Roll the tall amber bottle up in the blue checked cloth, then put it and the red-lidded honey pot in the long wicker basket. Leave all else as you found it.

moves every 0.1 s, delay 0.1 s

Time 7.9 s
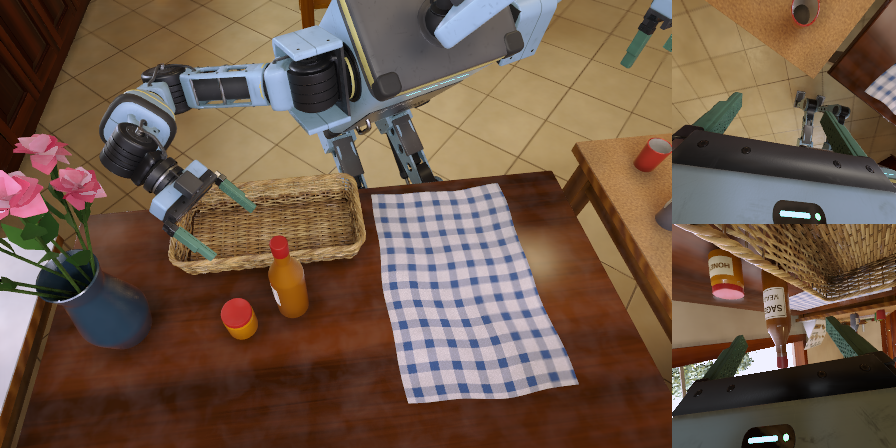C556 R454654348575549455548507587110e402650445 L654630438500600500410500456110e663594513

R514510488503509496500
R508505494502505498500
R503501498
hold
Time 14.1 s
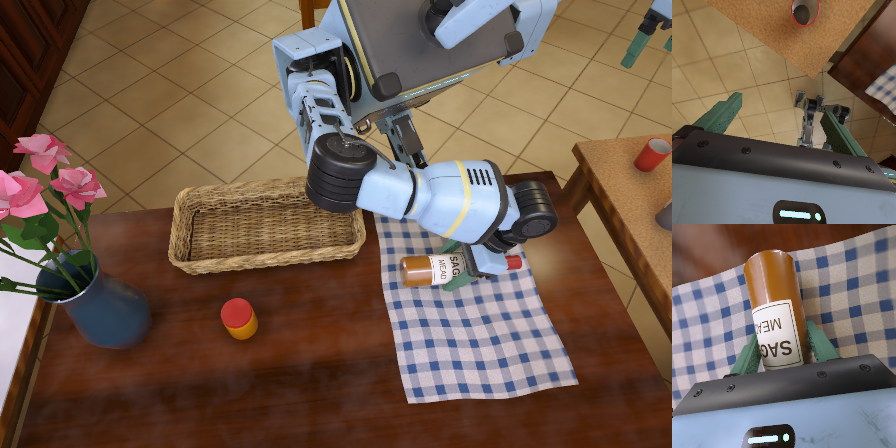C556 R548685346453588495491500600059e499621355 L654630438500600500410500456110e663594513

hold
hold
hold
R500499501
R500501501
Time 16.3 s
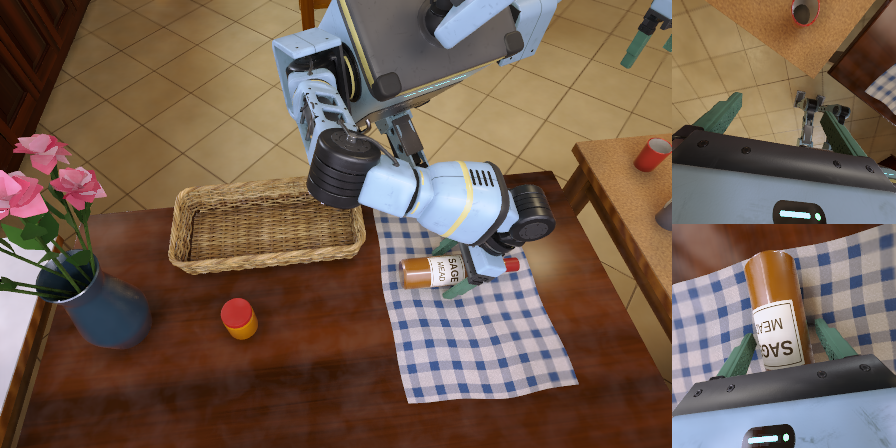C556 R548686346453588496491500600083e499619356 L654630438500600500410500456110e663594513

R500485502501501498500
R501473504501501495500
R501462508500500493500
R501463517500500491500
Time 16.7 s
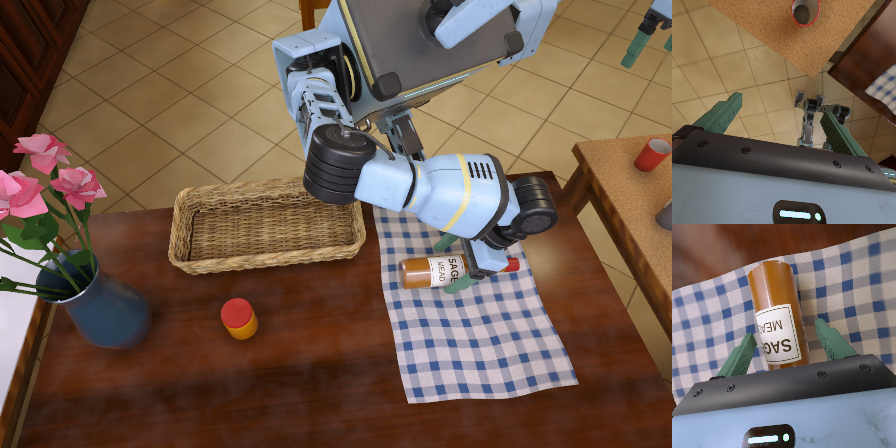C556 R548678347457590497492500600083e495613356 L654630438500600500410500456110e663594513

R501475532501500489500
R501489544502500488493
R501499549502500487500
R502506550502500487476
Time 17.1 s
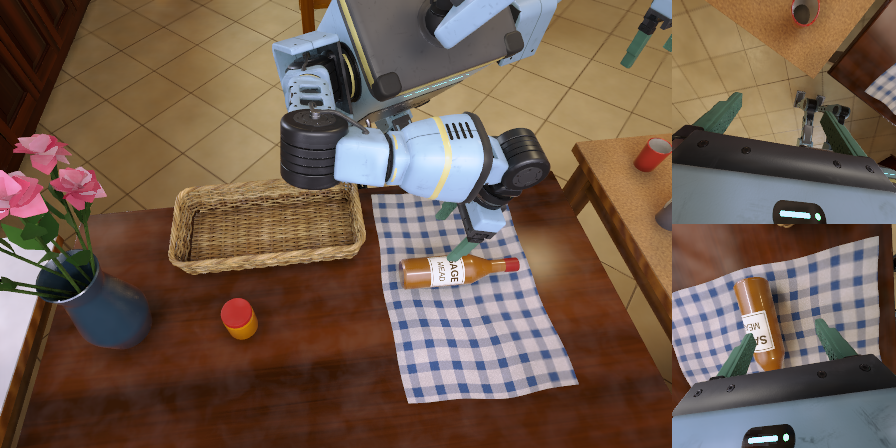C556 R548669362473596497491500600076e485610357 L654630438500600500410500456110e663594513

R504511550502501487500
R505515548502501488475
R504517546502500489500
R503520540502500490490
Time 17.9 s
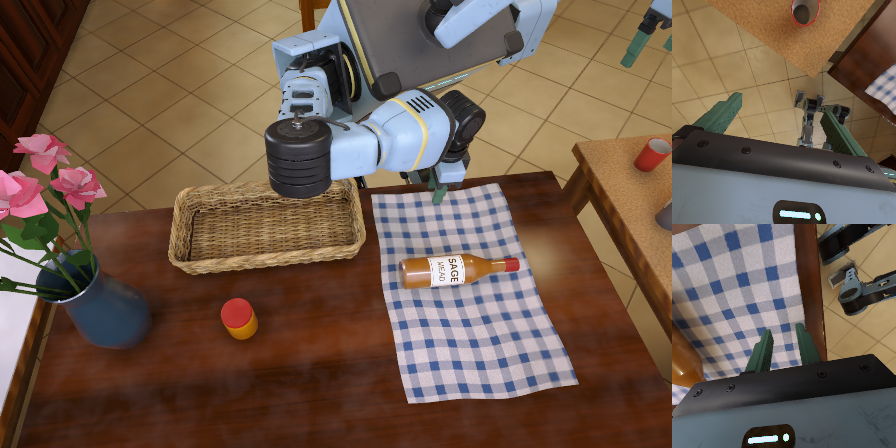C556 R549684394499600500491500600032e485615355 L654630438500600500410500456110e663594513

R500509502
hold
hold
R500501498
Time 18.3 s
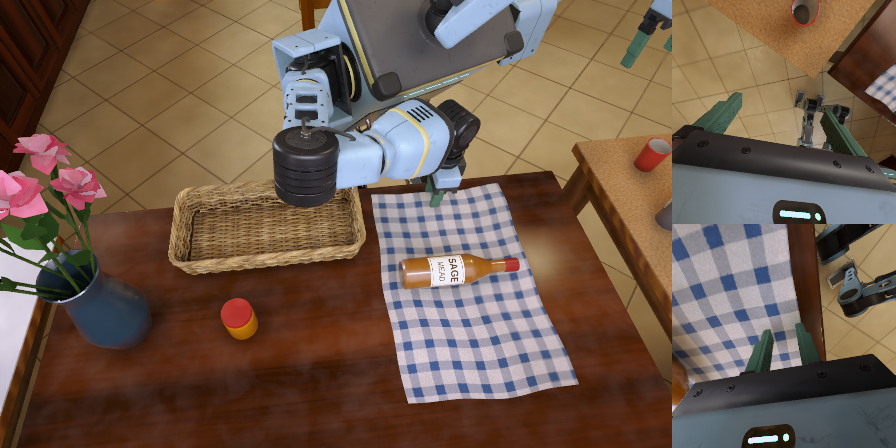C556 R549687395499600501492499600032e486616355 L654630438500600500410500456110e663594513

R500502496499500499500
R500503495
R500503497
R500503499
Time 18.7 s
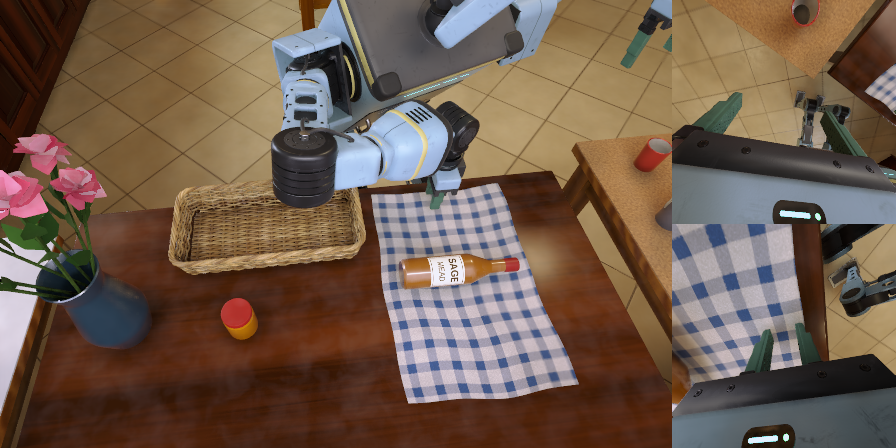C556 R549688393500600500492500600032e485617354 L654630438500600500410500456110e663594513

R500503500
R500503500
R501502500
R501502499500500500492
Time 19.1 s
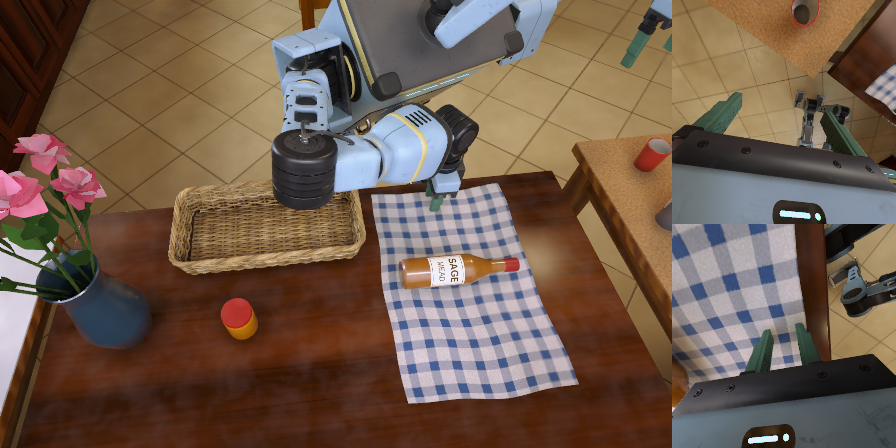C556 R549689393500600500491500600032e485618354 L654630438500600500410500456110e663594513

R500503498
R500503496500500500490
R500502495499500500492
R500502494499500500490
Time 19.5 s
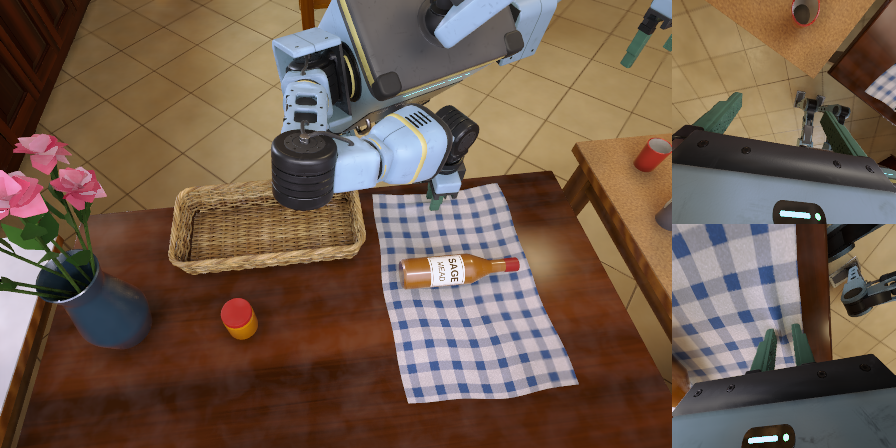C556 R550689392500600500491500600017e484618354 L654630439500600500410500456110e663594513

R500503495500500500492
R500503495500500500494
R500502495
R500503496
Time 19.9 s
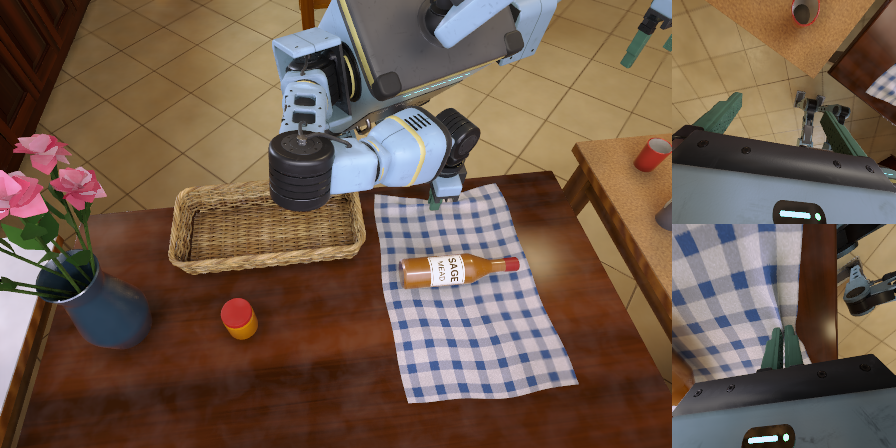C556 R550689390501600500491500600005e483619354 L654630439500600500410500456110e663594513

hold
hold
hold
R500491495
R500479490500500501500
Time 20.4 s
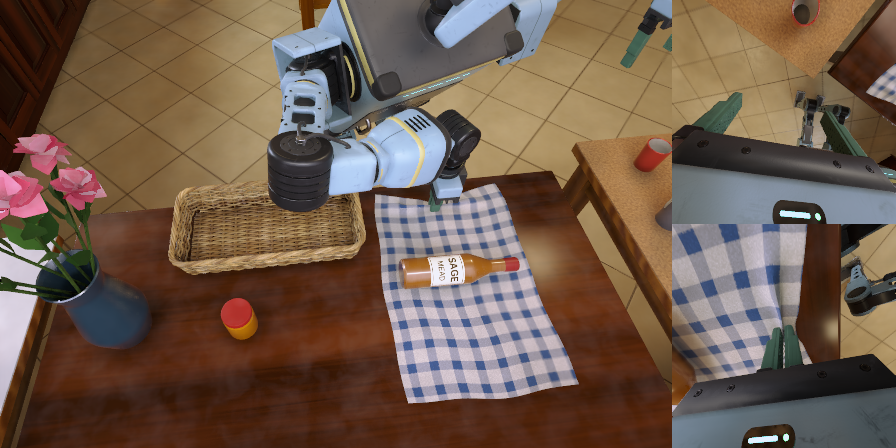C556 R550689390500600500491500600004e483618354 L654630439500600500410500456110e663594513

R501466485500500501495
R501457482
R502455476
R502457470e492497502
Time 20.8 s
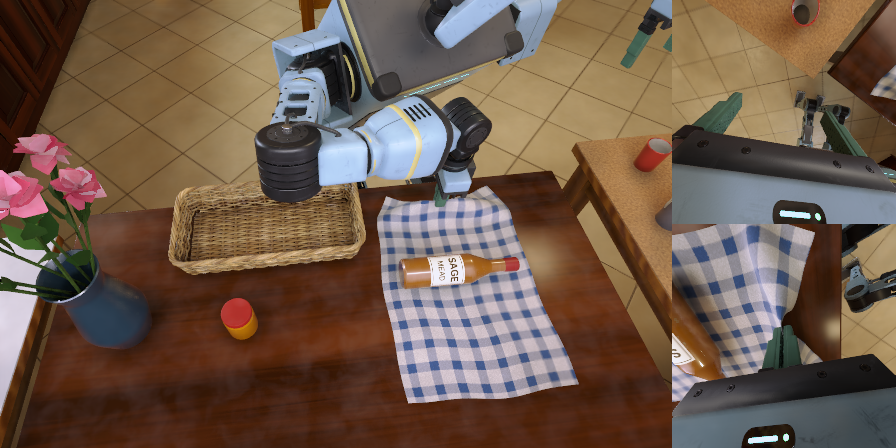C556 R550674383500600500491500600002e478612356 L654630438500600500410500456110e663594513

R502462465e494499501
R503468461e497496502
R503475456e500495502
R503483451
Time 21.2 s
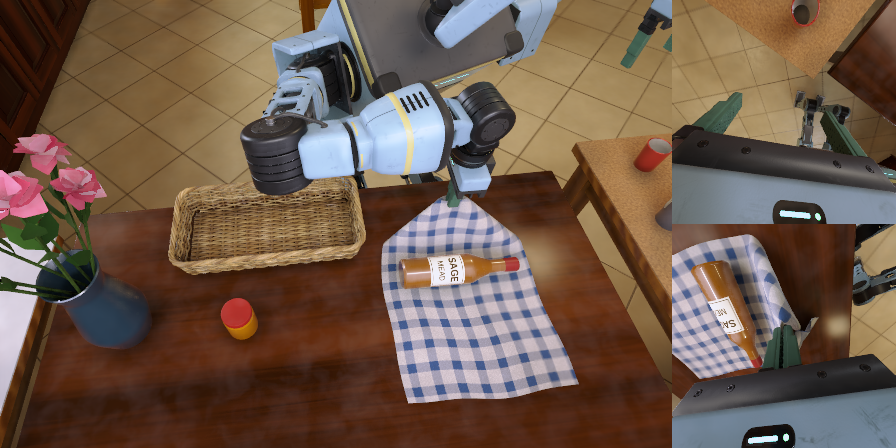C556 R552658367500600500491499600002e476611357 L654630438500600500410500456110e663594513

R503493449
R504503449
R504513451
R503522454
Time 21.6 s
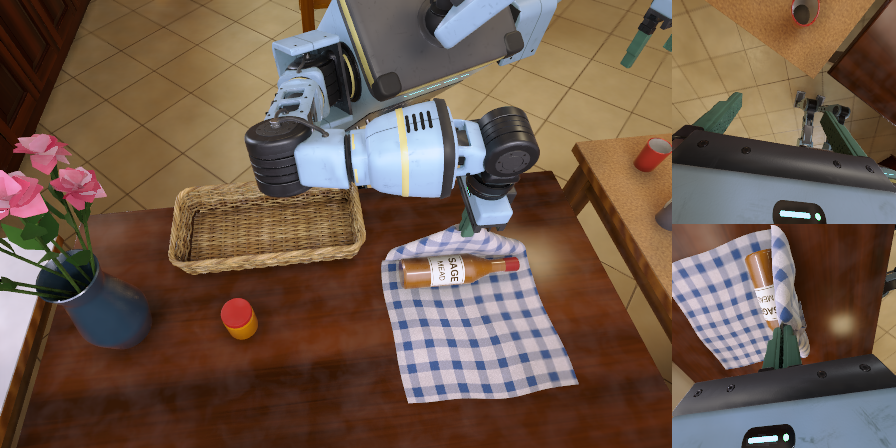C556 R554656346500600501491499600002e479615355 L654630438500600500410500456110e663594513

R502530462
R502535471
R502537482e504515496
R501536491499500500500e502512497
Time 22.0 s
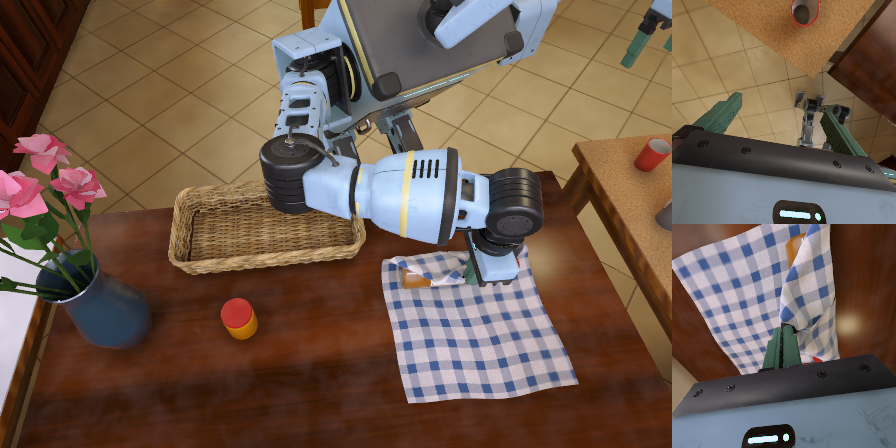C556 R555668331500600501491499600002e482622353 L654630438500600500410500456110e663594513

R500533500
R499529506
R499525508
R499521507
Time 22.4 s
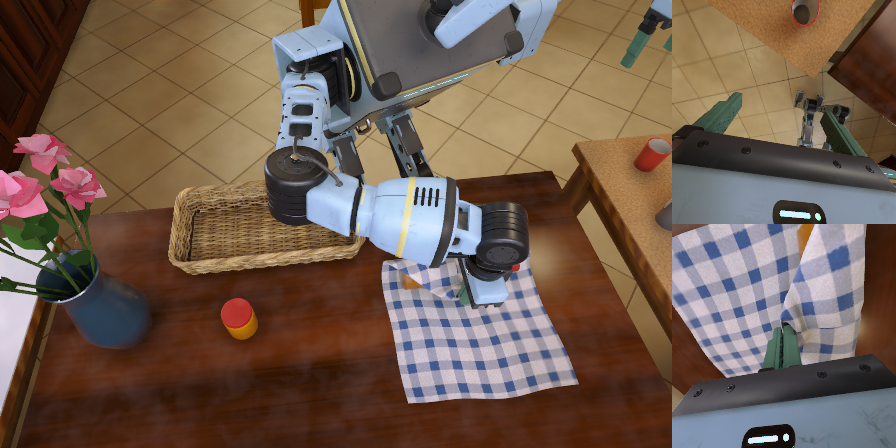C556 R555682331500600500491500600002e481627352 L654630438500600500410500456110e663594513

R500513504
R500504502
hold
hold
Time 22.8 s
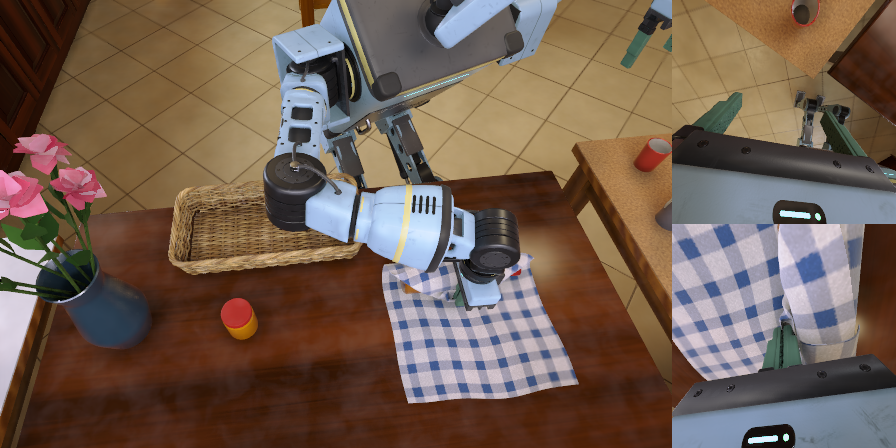C556 R555686333500600500491500600002e480628352 L654630438500600500410500456110e663594513

hold
R500500498
R500500495500500500511
R501500493
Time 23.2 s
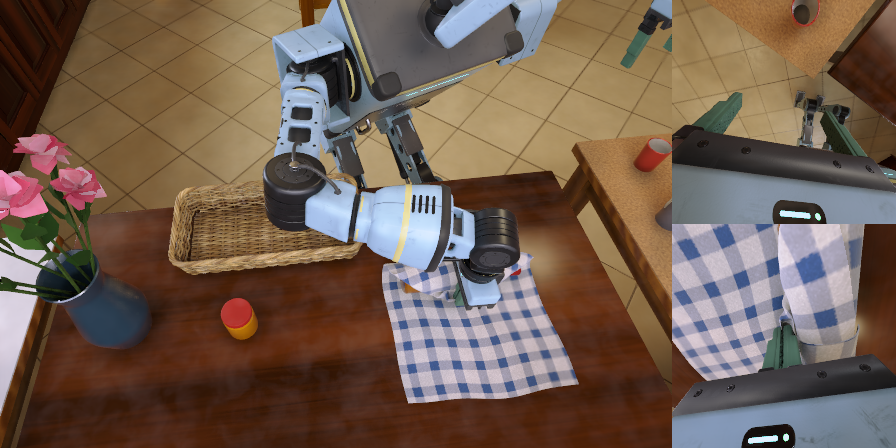C556 R555686332500600500491500600003e481629352 L654630438500600500410500456110e663594513

R501499492500500500515
R501499492
R500498492499500500503
R501493489
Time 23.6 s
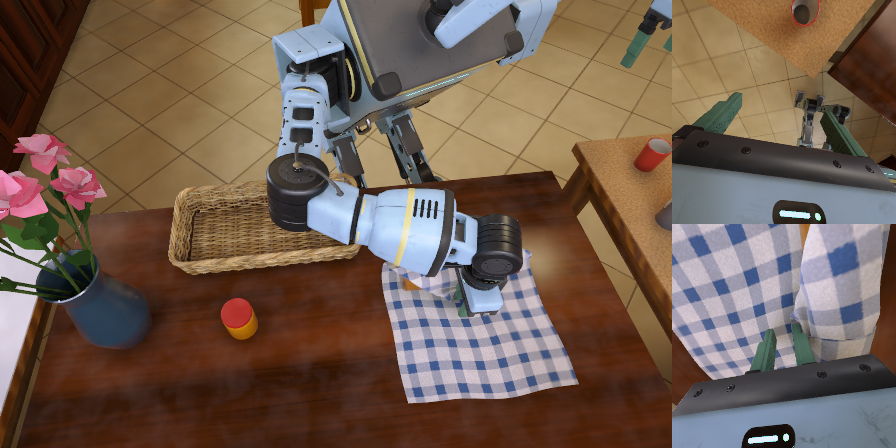C556 R555686329500600500491500600027e482629352 L654630438500600500410500456110e663594513

R501487483500500500505
R502484472
R503485462
R503493456
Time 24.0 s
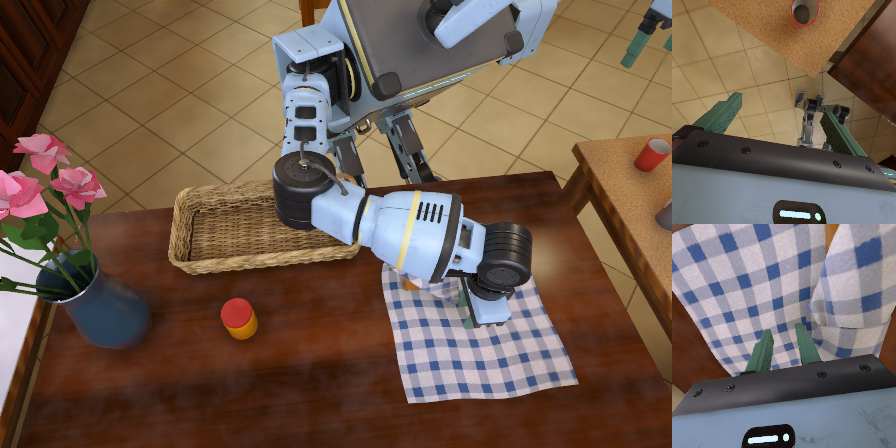C556 R556680319500600500491500600032e488627352 L654630438500600500410500456110e663594513

R503502455
R502511460
R502515468
R501518478
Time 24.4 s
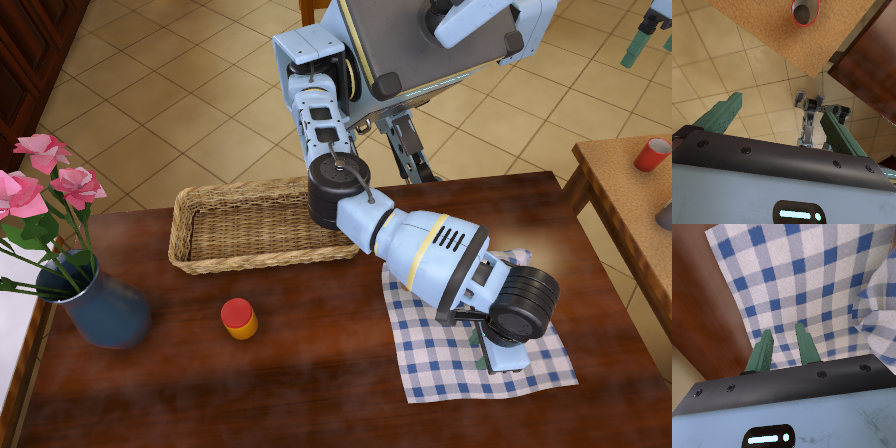C556 R557682302500600501491499600032e503631354 L654630438500600500410500456110e663594513

R501517486
R500511493
hold
hold
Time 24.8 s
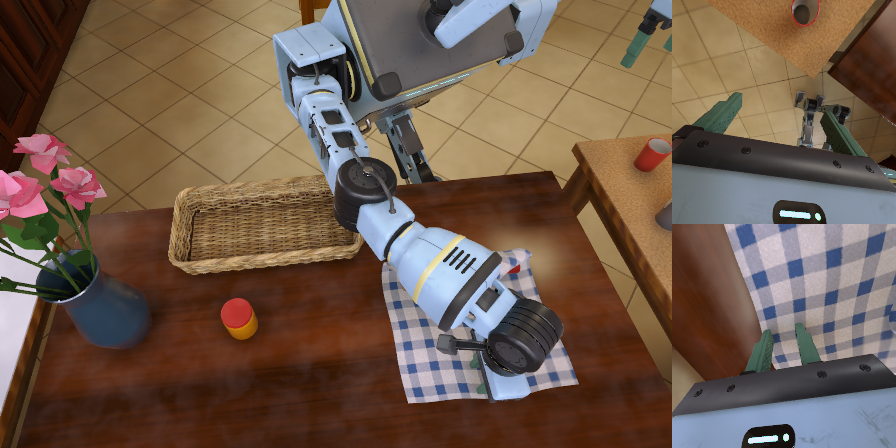C556 R558687297500600501491499600032e508634355 L654630438500600500410500456110e663594513

R500501500
hold
hold
R500500499499500501500
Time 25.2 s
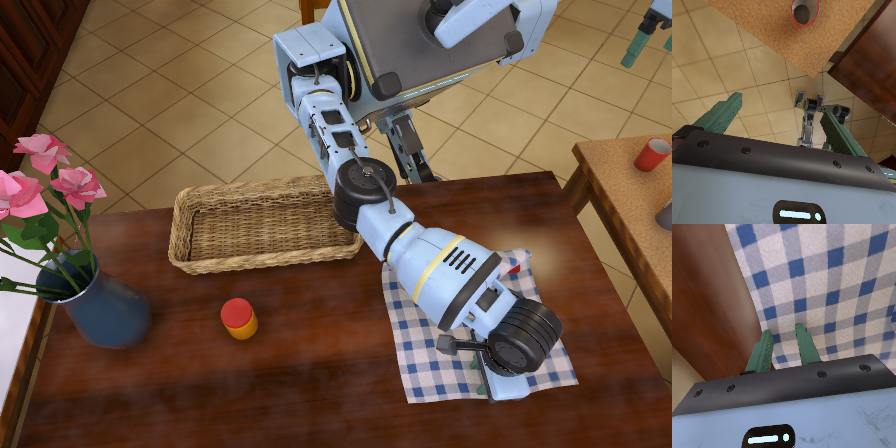C556 R558688297500600500491500600032e508635355 L654630438500600500410500456110e663594513

R500502497
R500503497
R500504499
R500503500
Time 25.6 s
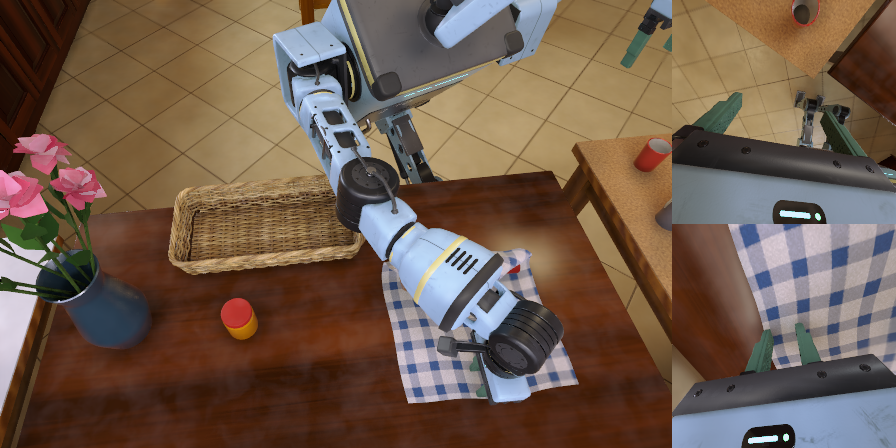C556 R558689296499600499491500600032e509635355 L654630438500600500410500456110e663594513

R500504501
R500504501
R500505500
R500505501500500500493
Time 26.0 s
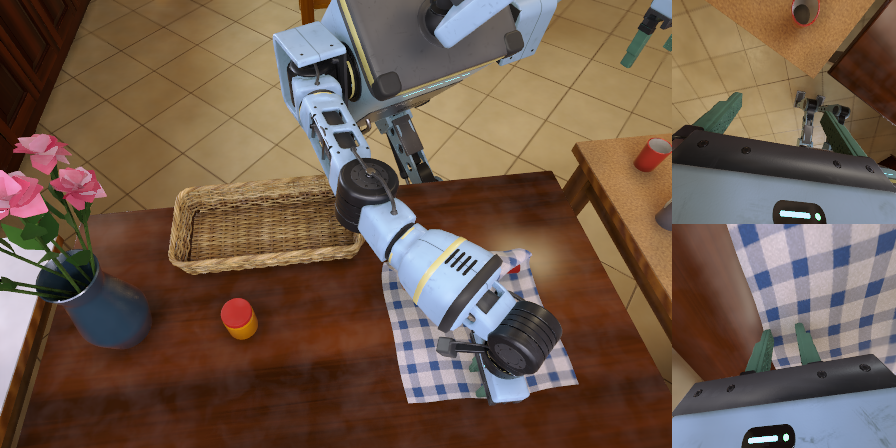C556 R558689296500600499491501600031e509635355 L654630439500600500410500456110e663594513

R500505503
R500505504500500500490
R500504504500500500492
R500504504500500500490
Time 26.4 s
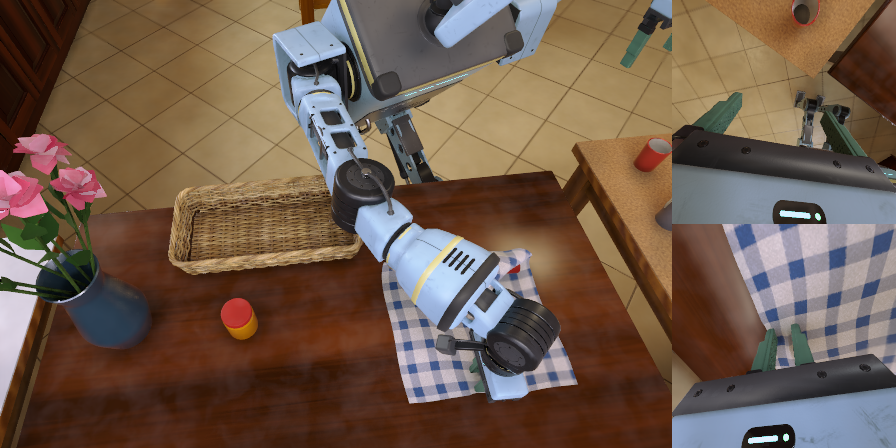C556 R558689297500600499491501600017e506635354 L654630439500600500410500456110e663594513

R500504504
R499504505500500501495
R499504505501500501495
R500504503
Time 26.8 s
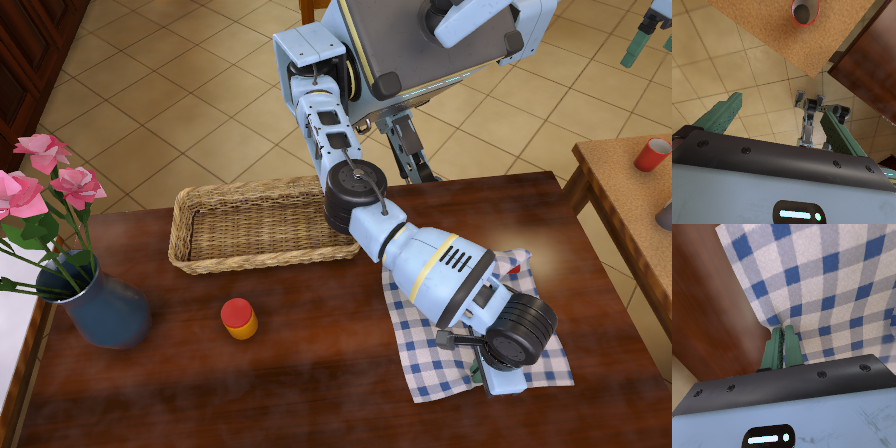C556 R558689299499600499491501600003e503635354 L654630439500600500410500456110e663594513

R500504502
R500504502500500500500
hold
hold
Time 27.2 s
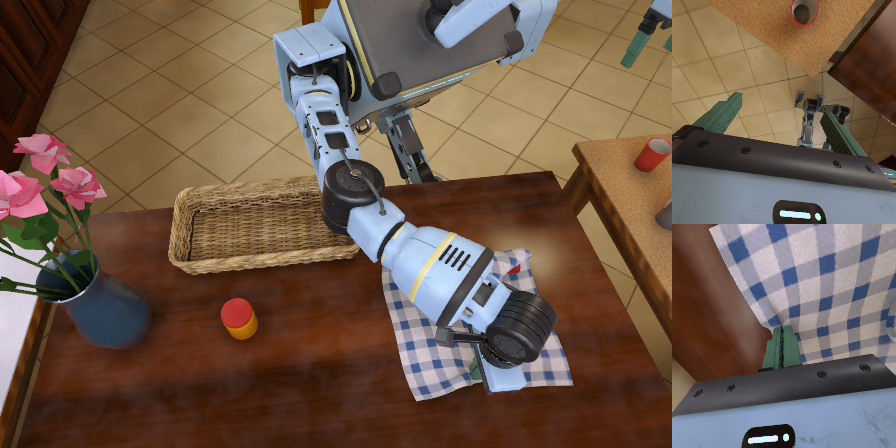C556 R558689300500600499491501600003e502634353 L654630439500600500410500456110e663594513

hold
R500491504501500500500
R499480509
R499465514501500499500
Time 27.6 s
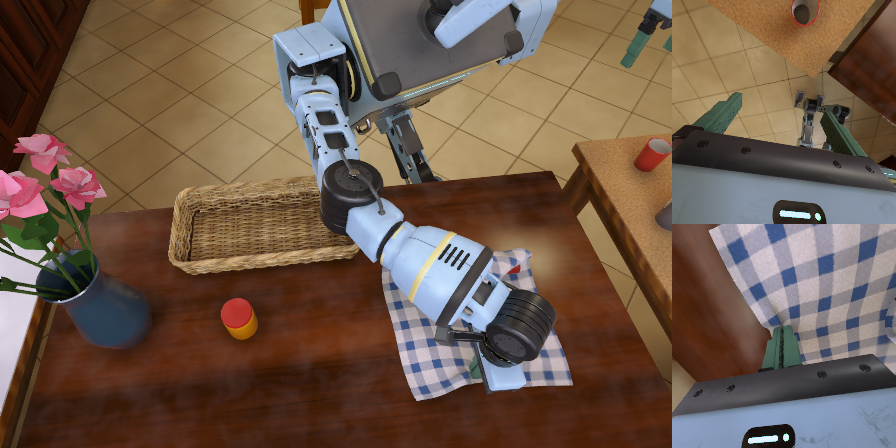C556 R558687301499600499491501600003e500632353 L654630438500600500410500456110e663594513

R499456519
R499452524501500500500
R499455529
R498460534
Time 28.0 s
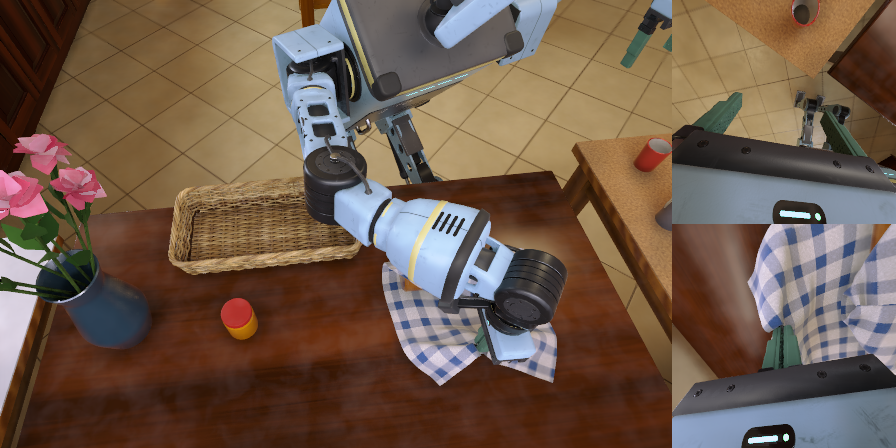C556 R557668310500600500491500600003e493622354 L654630438500600500410500456110e663594513

R497464538
R497471544
R497478548e480485504
R497487551e481488504
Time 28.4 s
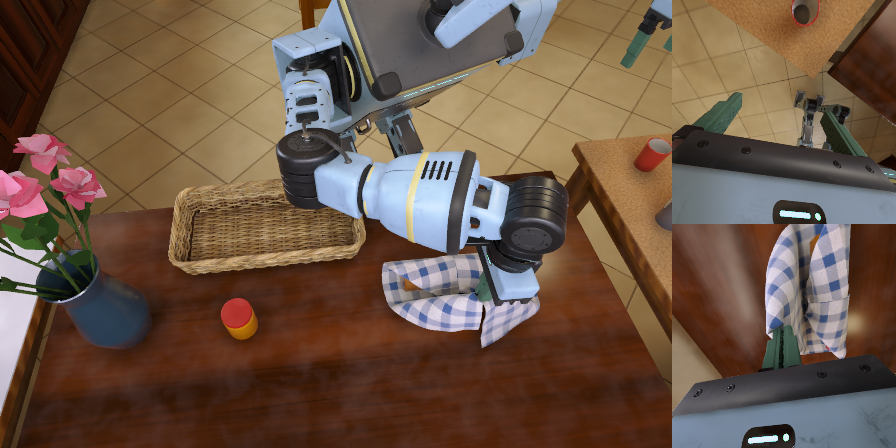C556 R555654327500600500491500600003e484615355 L654630438500600500410500456110e663594513

R497496553e483493503
R497506553502500500500e485500501
R497514551e488503500
R498524547e492505499
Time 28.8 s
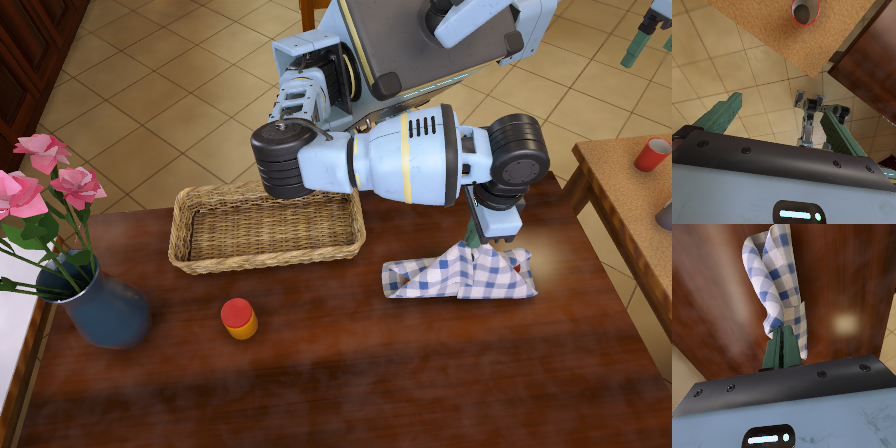C556 R553653349500600500491500600003e478614356 L654630438500600500410500456110e663594513

R498531542
R498535531
R498538521
R499536511
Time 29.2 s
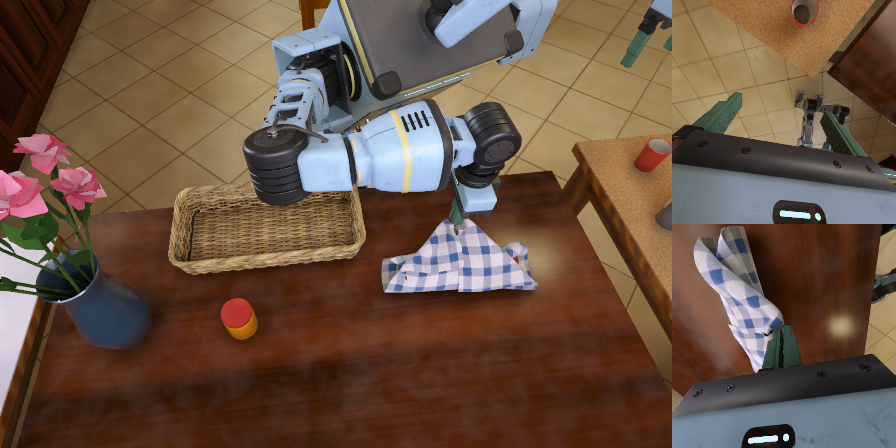C556 R552667365499600500491500600003e476619354 L654630438500600500410500456110e663594513

R500534504
R500531498e499513497
R500529494e500511498
R500526492
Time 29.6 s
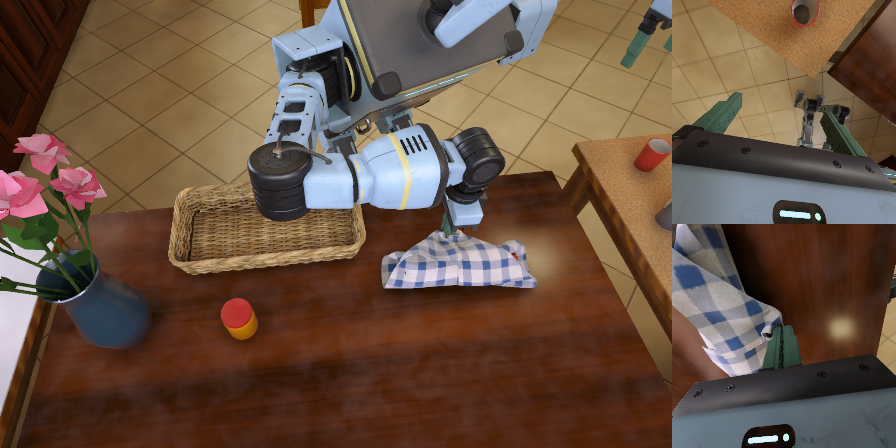C556 R552681366499600501491499600003e476625353 L654630438500600500410500456110e663594513

R501522493
R500514496
R500504498499500499495
hold
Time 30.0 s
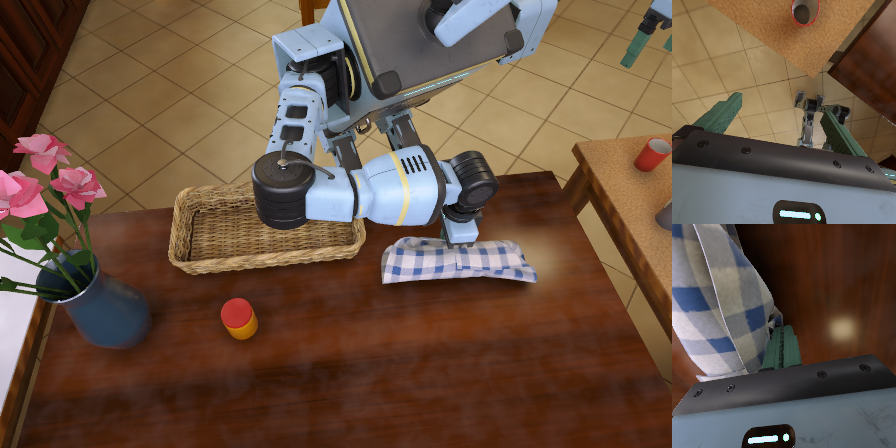C556 R552688364500600501491499600003e476628353 L654630439500600500410500456110e663594513

R500501499500500500500
hold
hold
hold
R499501502
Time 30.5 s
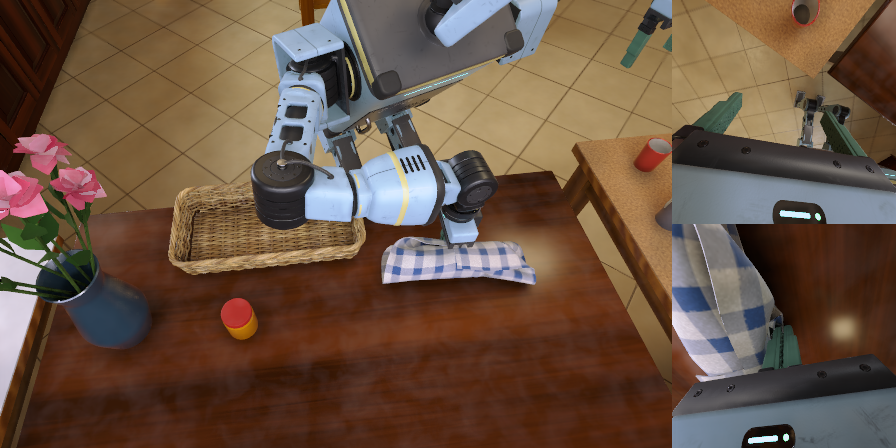C556 R552688364500600500491500600002e476628353 L654630439500600500410500456110e663594513

R499501504500500500511
R499500506
R500499507501500500513
R500499508
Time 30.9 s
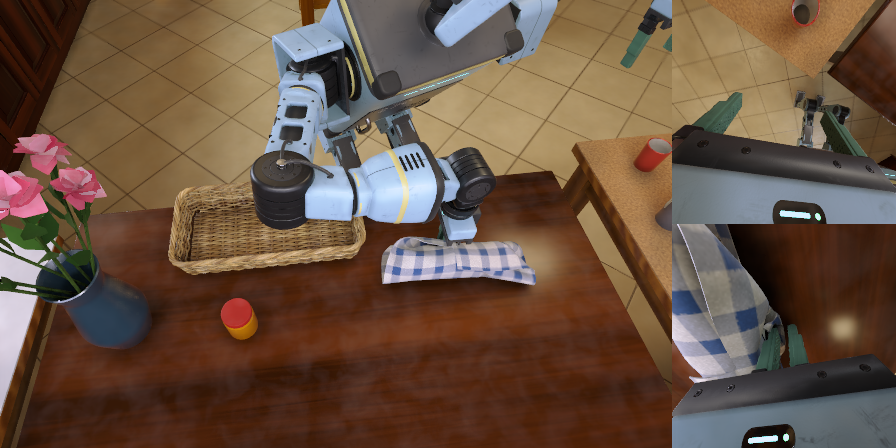C556 R552688366500600501491499600023e476628353 L654630438500600500410500456110e663594513

R500497507500500500507
R500489505500500499500
R501478502500500497512
R501466500500501495500
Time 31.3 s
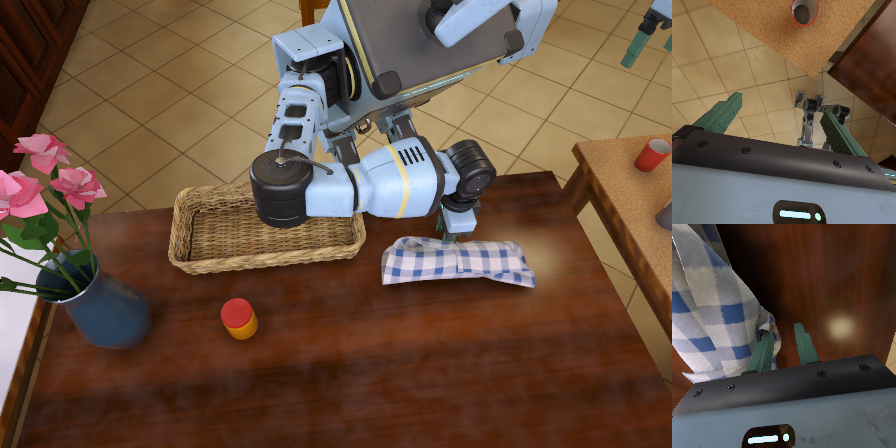C556 R552683368502600501491499600042e475626353 L654630438500600500410500456110e663594513

R501457498500501493523e488482506
R498458490501500493500e482485506
R493465480501500493535e477493506
R489479471501500493500e476502505
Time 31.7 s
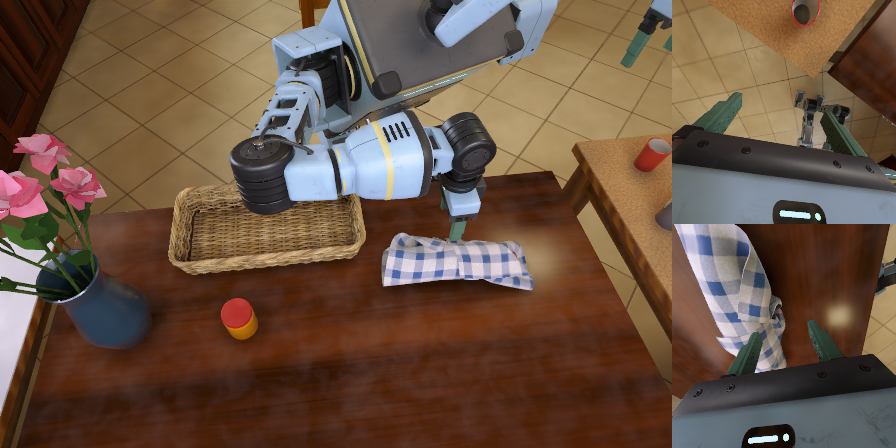C556 R551666364513599501492500600078e468620355 L654630439500600500410500456110e663594513

R487493467500500494527e478508504
R487499469500500496500e481506504
R490500476500500497500
R495500487
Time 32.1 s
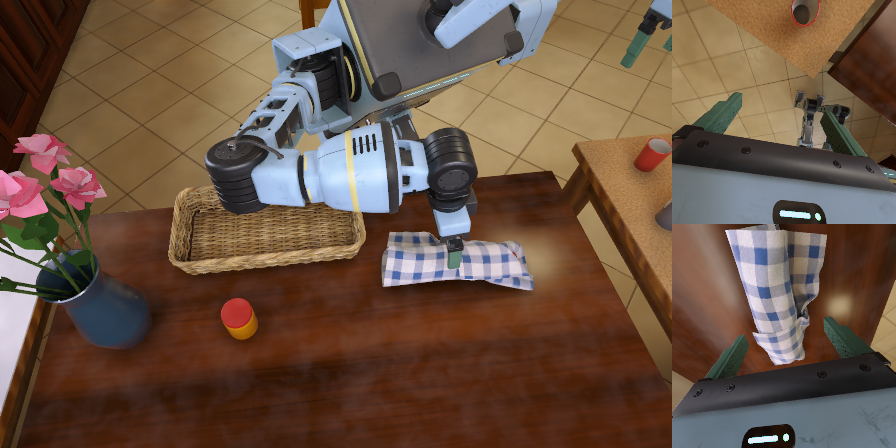C556 R546664351520598502491500600105e460623357 L654630438500600500410500456110e663594513

R498501496
hold
R500500500
hold
R501505500
R503513500
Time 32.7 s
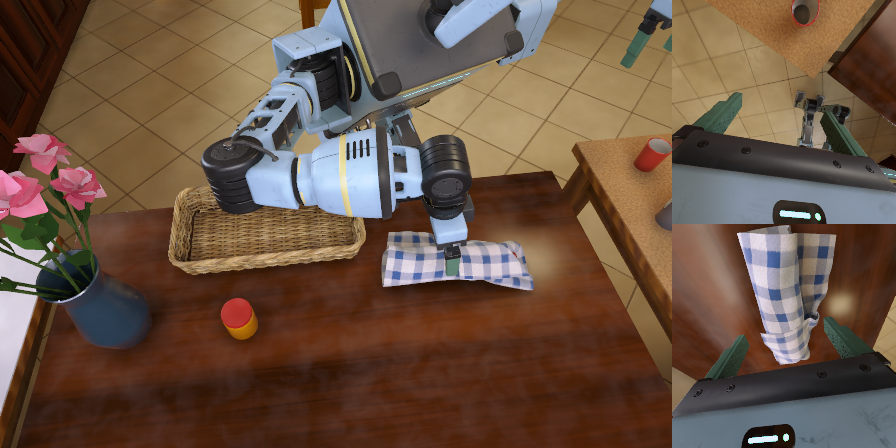C556 R546664350520598502492500600105e459624357 L654630438500600500410500456110e663594513

R505523501
R507531501500500499494
R507534501
R507532501500500499488
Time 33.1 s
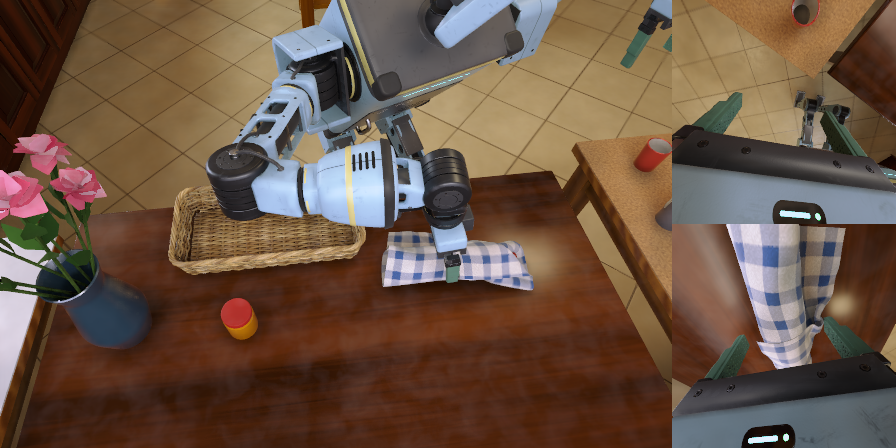C556 R548675350521598502492500600099e461629355 L654630438500600500410500456110e663594513

R506527501
R504521500
R502513500
R501505500
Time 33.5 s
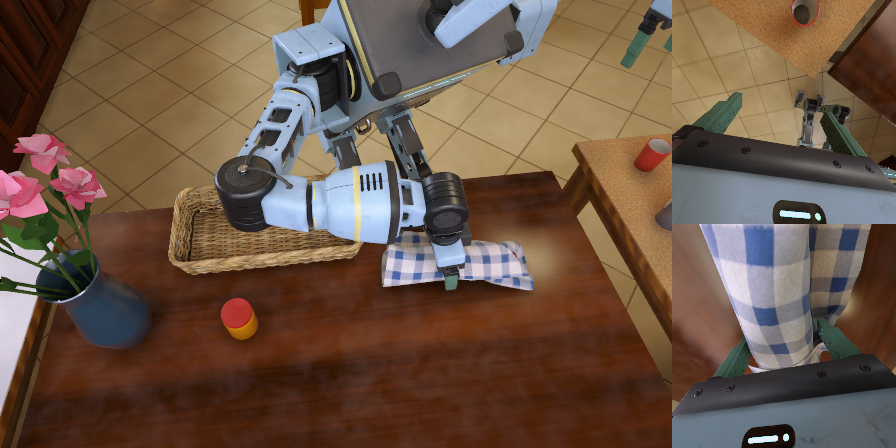C556 R550686351521598502492500600088e462634354 L654630438500600500410500456110e663594513

hold
R500500500500500500460
R500500500500500500460
R500500500500500500460
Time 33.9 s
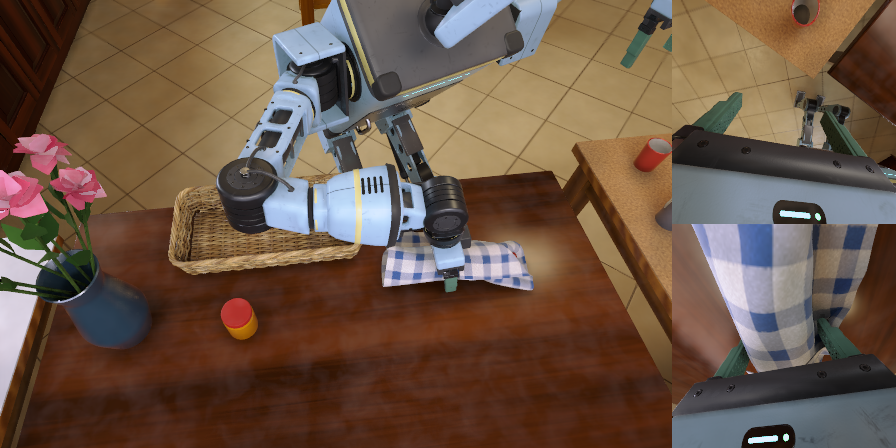C556 R550686351521598502492500600075e462634354 L654630438500600500410500456110e663594513

R500500500500500500490
R500501500500500501490e501496500
R500495500500500501490
R500486500500500500490
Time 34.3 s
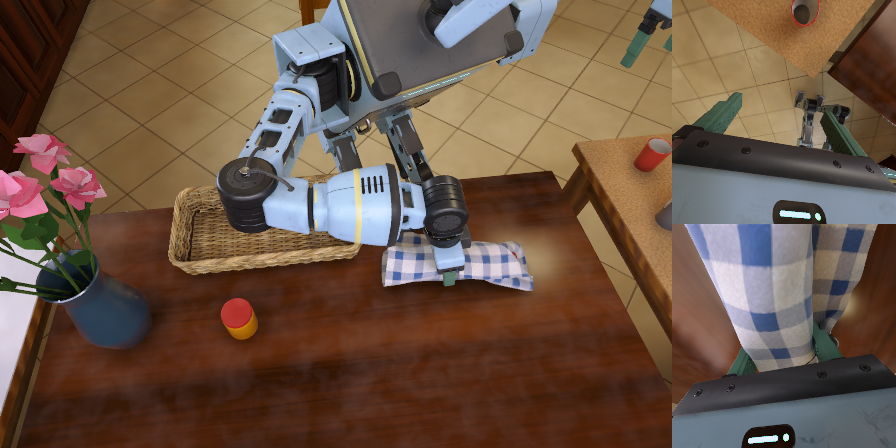C556 R550686351521598502492500600063e462632354 L654630438500600500410500456110e663594513

R501479500
R501474500
R500478500
R500487500
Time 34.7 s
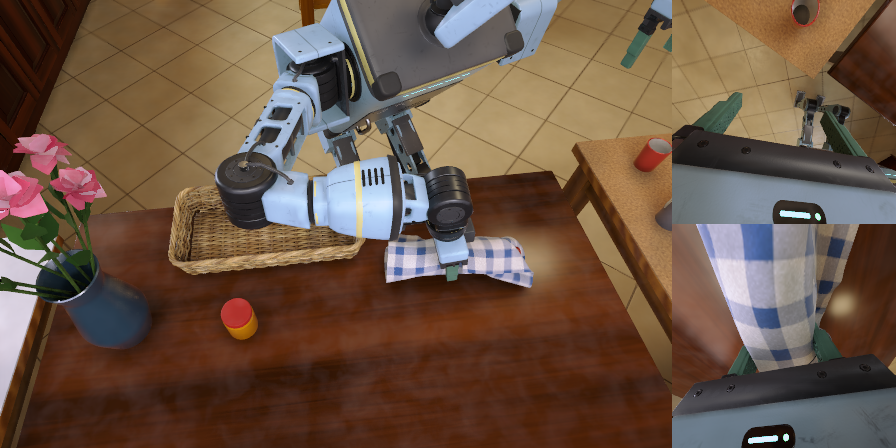C556 R550679351521598502492500600062e462629355 L654630438500600500410500456110e663594513

hold
hold
hold
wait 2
R498486500
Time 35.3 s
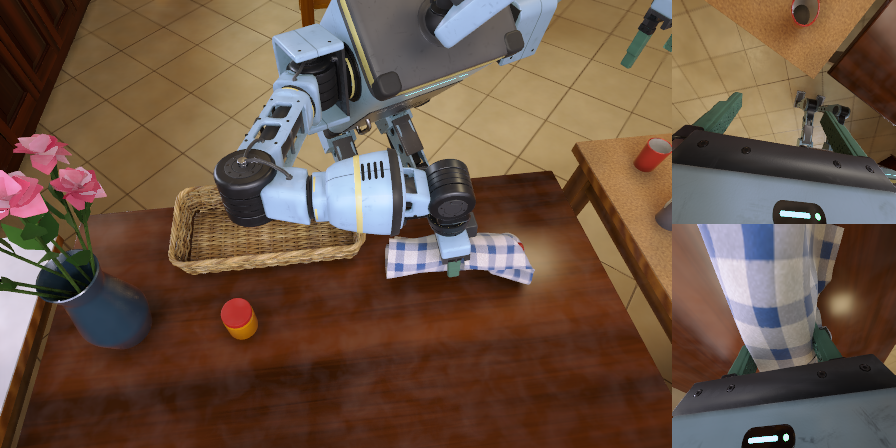C556 R550677351521598502492500600062e462629355 L654630438500600500410500456110e663594513

R495473501
R493459502e495482505
R489453504500499500500e494480506
R479453505e485483509
